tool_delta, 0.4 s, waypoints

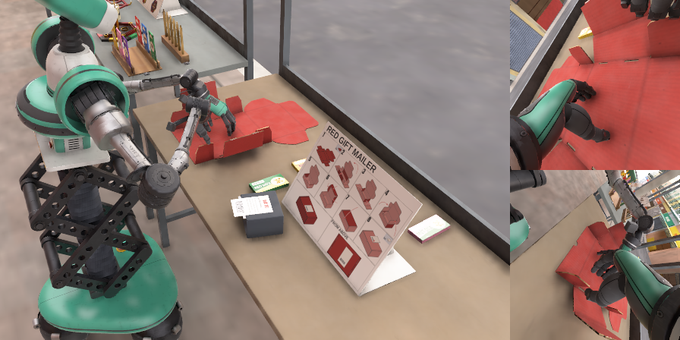R -173 1005 1493, 31 94 15, -45 1 89, 35, tips 15 22 124, 21 73 125, 4 73 125, -12 72 122, -28 75 110. L -143 1094 1671, 1 100 0, -95 1 30, 82, tips 15 2 124, 21 -96 125, 4 -95 125, -12 -96 122, -28 -97 106. Base. Camera 1111, 0 61 79, 100 0 0

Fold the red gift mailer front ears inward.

R516500544499487499485t500509501i500490500m500490500r500491500l500491500 L501501510498501500503t501500500m501492500r500500500l500500500
